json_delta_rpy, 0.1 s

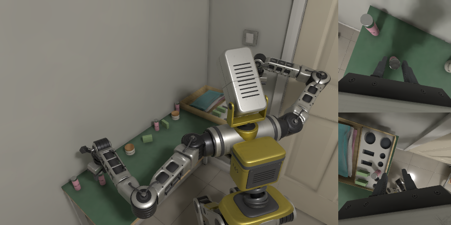R 420 -279 182, 16 -8 -98, -46 -89 -1, 40. L 177 622 65, 25 23 -94, 68 -73 0, 41. Base. Camera -637 465 886, 81 -18 -56, -26 -96 -6

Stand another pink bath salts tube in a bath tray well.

{"left": {"position": {"x": -0.1, "y": 0.0, "z": 0.3}, "grip": 0.32}}
